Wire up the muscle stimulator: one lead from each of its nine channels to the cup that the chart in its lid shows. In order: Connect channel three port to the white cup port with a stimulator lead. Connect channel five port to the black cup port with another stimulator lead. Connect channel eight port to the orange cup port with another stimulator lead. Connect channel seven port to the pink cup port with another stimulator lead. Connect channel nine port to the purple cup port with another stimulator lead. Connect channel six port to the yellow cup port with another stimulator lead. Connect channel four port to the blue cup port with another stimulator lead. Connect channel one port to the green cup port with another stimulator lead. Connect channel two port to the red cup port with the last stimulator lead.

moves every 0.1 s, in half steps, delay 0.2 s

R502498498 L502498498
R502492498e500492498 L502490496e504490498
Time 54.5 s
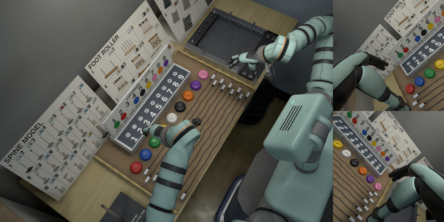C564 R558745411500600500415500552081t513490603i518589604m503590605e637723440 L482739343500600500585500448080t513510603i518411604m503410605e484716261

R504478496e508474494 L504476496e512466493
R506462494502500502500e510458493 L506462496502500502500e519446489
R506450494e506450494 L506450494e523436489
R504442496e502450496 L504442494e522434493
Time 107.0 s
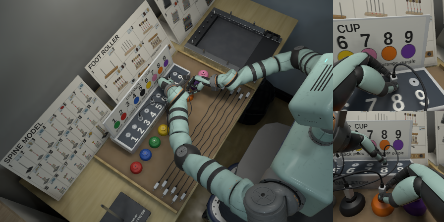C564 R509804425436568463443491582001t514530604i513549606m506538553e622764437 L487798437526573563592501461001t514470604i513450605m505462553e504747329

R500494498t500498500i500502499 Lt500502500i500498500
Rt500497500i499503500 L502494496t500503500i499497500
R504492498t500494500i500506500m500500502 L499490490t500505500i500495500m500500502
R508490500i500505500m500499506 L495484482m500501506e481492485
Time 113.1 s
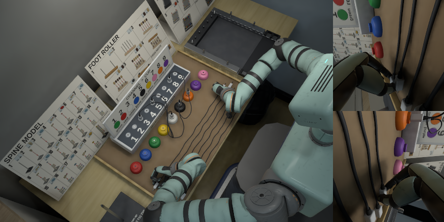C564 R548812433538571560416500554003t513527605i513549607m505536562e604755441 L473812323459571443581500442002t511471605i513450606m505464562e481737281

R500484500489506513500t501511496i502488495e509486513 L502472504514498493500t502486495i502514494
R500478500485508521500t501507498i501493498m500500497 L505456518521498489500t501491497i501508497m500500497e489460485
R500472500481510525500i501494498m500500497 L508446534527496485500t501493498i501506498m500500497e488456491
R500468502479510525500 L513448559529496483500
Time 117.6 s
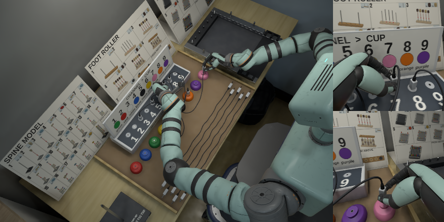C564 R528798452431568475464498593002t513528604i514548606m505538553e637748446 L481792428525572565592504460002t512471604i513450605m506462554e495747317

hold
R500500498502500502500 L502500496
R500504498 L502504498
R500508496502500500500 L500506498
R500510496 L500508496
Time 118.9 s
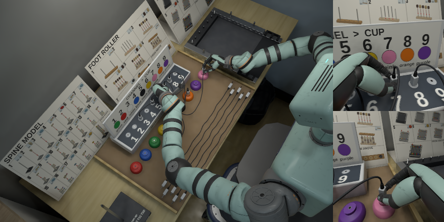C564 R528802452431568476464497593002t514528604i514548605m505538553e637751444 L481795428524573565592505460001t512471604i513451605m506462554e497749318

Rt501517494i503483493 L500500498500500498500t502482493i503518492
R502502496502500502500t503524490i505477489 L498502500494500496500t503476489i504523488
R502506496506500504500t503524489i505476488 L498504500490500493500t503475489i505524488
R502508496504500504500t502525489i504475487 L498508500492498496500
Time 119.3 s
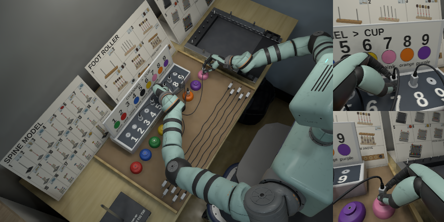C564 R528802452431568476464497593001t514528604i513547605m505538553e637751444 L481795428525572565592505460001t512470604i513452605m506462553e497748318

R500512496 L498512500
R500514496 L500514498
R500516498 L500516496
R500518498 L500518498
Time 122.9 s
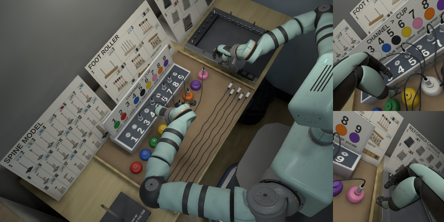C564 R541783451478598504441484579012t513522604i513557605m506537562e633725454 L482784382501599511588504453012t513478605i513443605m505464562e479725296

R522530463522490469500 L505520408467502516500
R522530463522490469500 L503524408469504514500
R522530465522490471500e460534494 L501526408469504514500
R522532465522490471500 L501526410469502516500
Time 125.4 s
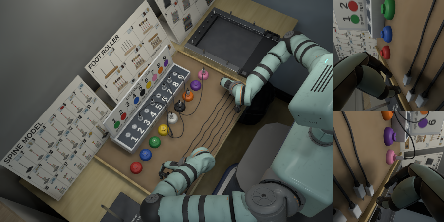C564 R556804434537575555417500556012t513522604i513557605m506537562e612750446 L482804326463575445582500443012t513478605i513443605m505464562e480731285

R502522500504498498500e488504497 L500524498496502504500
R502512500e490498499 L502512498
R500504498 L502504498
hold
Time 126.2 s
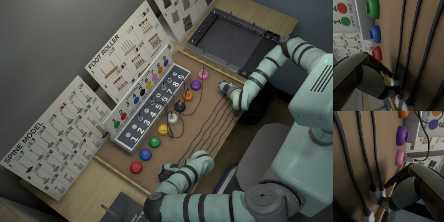C564 R555811435539571559416500555012t512522604i513557605m506537562e609753444 L481812325459571443581500441012t513478605i513443605m505464562e481737288

Rt500504500i500495500 L504498498t500494500
R502498498t500503500i500495500 Lt500494500i500505500
R502500498t500503500i500495500 L502498498t500494500i500505500
Rt500503500i500495500 Lt500494500i500505500
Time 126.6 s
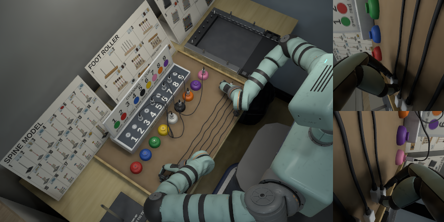C564 R556811435539571559416500555007t512526604i513553605m506537562e609753444 L481812325459571443581500441005t513473605i513447605m505464562e481737288

R502498498t501504500i500498500 L502498498t501496499i501504499
R502494498t502502500i501496499 L502494498t501490496i502510496m500500499
R502488498494502506500t502508497i502490496m500500498 L502484498506500496500t502484493i503515493m501500497
R500480500487504513500t502510496i502488495m500500497 L502470504515498491500t502483493i503516493
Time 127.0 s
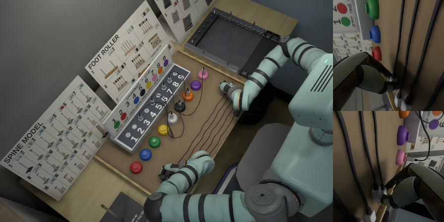C564 R556812435539571559416500555003t511528604i513550606m506537562e610753444 L481812325459571443581500441001t512470606i513449606m505464562e481737288

R496468500483506519500t501506498i501493498 L507458524523496487500t502483493m500500497
R490458499479508521500i501495498m500500497 L515450549527496485500i502516494m500500497e490464503
R478452501477508523500 L522454571529496483500e493472522
R466452506477506525500i501494498m500500497 L527462588529496483500t502484494m500500497e498486536
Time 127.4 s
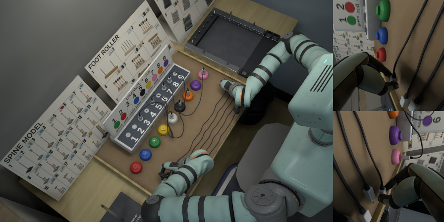C564 R555808435534579552418498557002t512528604i514548605m506537560e612749446 L482806328464579450582501442000t513469604i515450605m506464559e480732284

R458452508477506525500 L531464594529496483500e504496542
R453452510477508523500 L531466594529496483500e506498542
R451452509477508523500m500500498 L531466592531496484500m500500498e506498540
R452454507477506525500t501507498i501493498m500500498 L529466592531498484500e508502540
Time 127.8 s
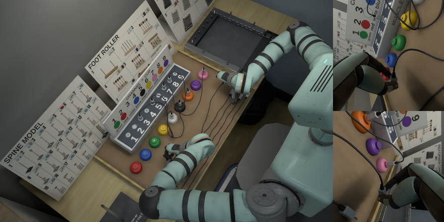C564 R548798435521592534422494563002t512528604i514548605m506537557e614741450 L488798347476592468584503446000t513469604i514450605m505463556e479728291

R449454509477506525500i501494498m500500498 L529468594531498484500e510504541
R447458511477506525500t501508498i501493498m500500498 L531468594531496484500m500499499
R445464513477508525500t501510497i501491497 L531470594531496484500
R445468513477508525500t501511497i501489496 L531474594531496486500
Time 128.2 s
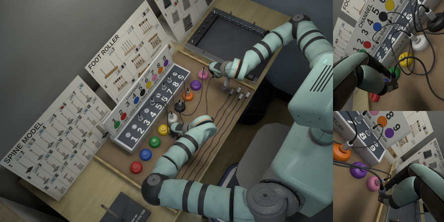C564 R536789437505599516427492568002t512528604i514548605m506537555e614735453 L495792369489599489586504449000t513469604i513450605m505463554e481728301

R443474515477506525500t501512496i502487495e490494499 L533480592531496486500
R441478515477506525500t502514495i503486494 L533484594531498484500
R439482517479508525500t502515495 L533486594531498484500
R439488517479508525500i502486494 L533490594531496484500e532522548
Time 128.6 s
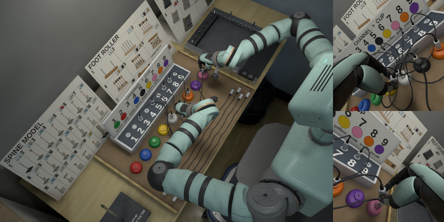C564 R522782440487599498433493574002t512528604i513548605m506537553e613733453 L502786391501599511588504453000t512469604i513450605m505462553e485731311

R439490517477506525500 L535492594533496484500e535520550
R441492519477506525500 L535490594533496484500e540522548
R445496517479508527500 L533492594531496486500e546522548
R451504513477508527500 L531498588531496486500e548522545
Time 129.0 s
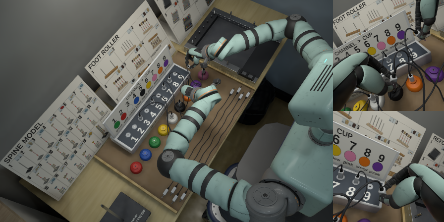C564 R508780444469593482438495578001t511529604i515547605m506537553e609735452 L510784414514594533590502456000t512469604i513450605m505462553e492736322

R465518510477508525500t505515495 L521514567533496484500e541530526
R482530507479508523500 L508534542531496484500e530540506
R492528504483506521500 L499538518527498487500e518540493
R498520500487506515500 L496530502520498491500
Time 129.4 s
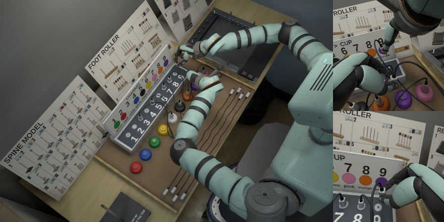C564 R496781448451581468443498582001t511529604i515547605m506537553e605741449 L517785434523582553591500459000t512469604i513450605m505462553e502740331

R500508498491504510500t504510497i500491497m500501499 L496516496512498495500
R502502496t503506498i499495498
R502498498
Rm500500501
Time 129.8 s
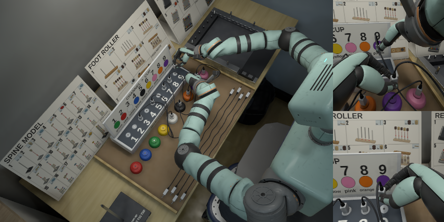C564 R495785448441571462447501585001t512528604i515547605m506537553e607747447 L517791437529571564592499460000t512469604i513450605m505462553e505747329

hold
hold
R500496496
R500496494 L500496496
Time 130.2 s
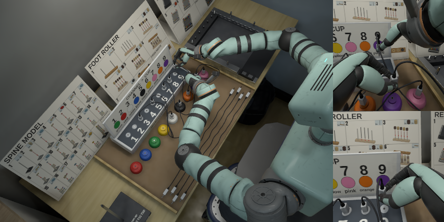C564 R495785448440570462447501585003t513528604i513548605m506538553e608747447 L517791437528571565592499460000t512469604i513450605m505462553e505747329

hold
hold
hold
R500512498504500502500 L502512496504500500500
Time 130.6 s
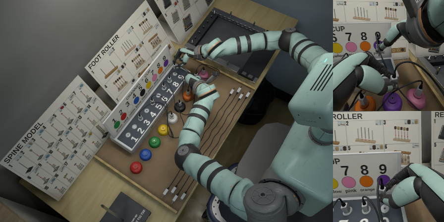C564 R495785448440570462447501585002t514528604i513548605m506538553e608747447 L517791437528571565592499460000t512469604i513450605m505462553e505747329

R500528498506500504500 L504528494506500500500
R502530498504500504500t500506498i501494498 L502530496506500498500
R502524498504500504500 L500524496506500498500
R502514498 L502512496
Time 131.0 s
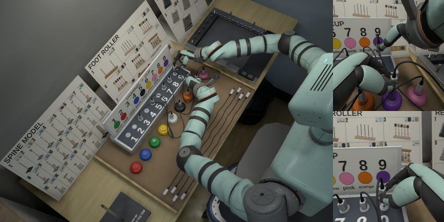C564 R495789448439570463447498585002t514528604i513548605m506538553e608750445 L517795437529569567592500460000t512469604i513450605m505462553e506750328

hold
hold
hold
hold
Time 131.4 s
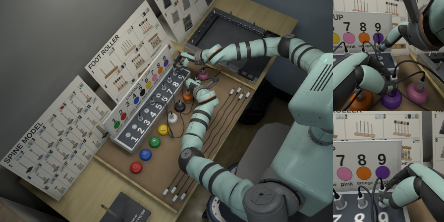C564 R495792448438570464447496585003t513528604i513548605m506538553e608753443 L517798437529567568592501460000t512469604i513450605m505462553e508753328

L500502496
L500506496
L500506496
L502506496
L502504496
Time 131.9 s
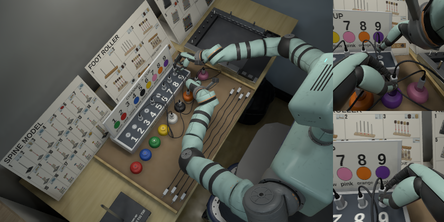C564 R495792448438570464447496585003t513528604i513548605m506538553e608753443 L517799437529567568592501460000t512469604i513450605m505462553e508753327

L504500494
L508498492e498498500
L511496491e498498500
Rt499506499 L513496489e500502498
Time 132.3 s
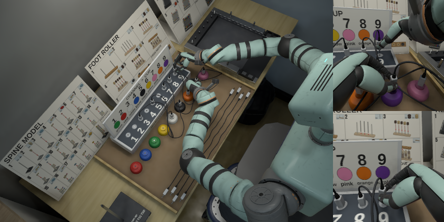C564 R495792448438570464447496585003t513528604i513548605m506538553e608753443 L518801436529567568592501460000t512469604i514450605m505462553e509754327

L513498491
L504498494
L500496498
hold
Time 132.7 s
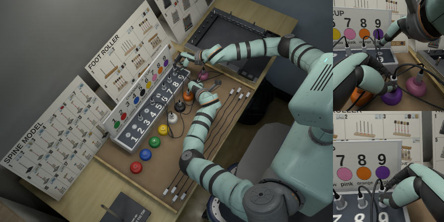C564 R495792448438570464447496585003t512528604i513548605m506538553e608753443 L520801435529567568592501460000t511469604i514450605m505462553e508754326

hold
hold
R508480504 L500496498
R515466515 L498498500
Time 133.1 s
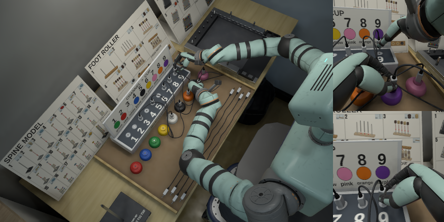C564 R495793448438570464447496585003t511528604i513548605m506538553e608753443 L520801435529567568592501460000t511469604i514450605m505462553e508754326

R525462525
R530464534t502506498 L498496498
R528474534 L498496500
R523482525e517472515
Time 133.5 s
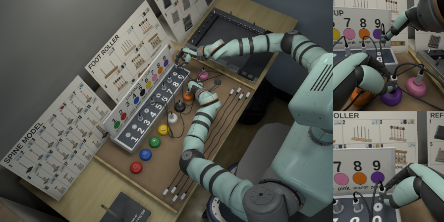C564 R498787452438570464447496585003t511528604i513548605m506538553e611749446 L519801435529567568592501460000t511469604i514450605m505462553e508754327

R513488513e507482510
Re500494504
hold
hold
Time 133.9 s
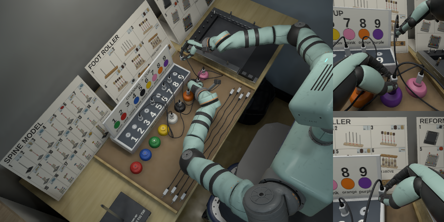C564 R503784458438570464447496585003t512528604i513548605m506538553e616743449 L519801435529567568592501460000t512469604i514450605m505462553e508754327

hold
L500500496502500498500t503481492i503519492
L500504496t504475488i505525488
L500508498t504474487i504525487
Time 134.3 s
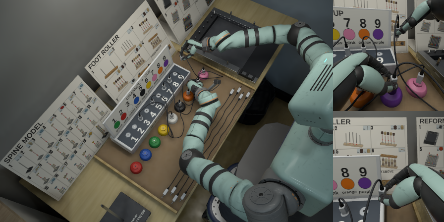C564 R503784458438570464447496585003t512528604i513548605m506538553e616743450 L519801435529567568592501460000t512469604i514450605m505462553e508754327

L500512498i503525487m500500499
L500516498
L500518498
L500520496t503475488
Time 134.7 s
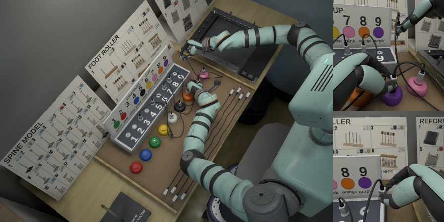C564 R503783458438570464447496585003t512528604i513548605m506538553e616743450 L519802435530567568592500460000t512468604i514450605m505462553e509755327

L500520498
L500516500
hold
L500506498
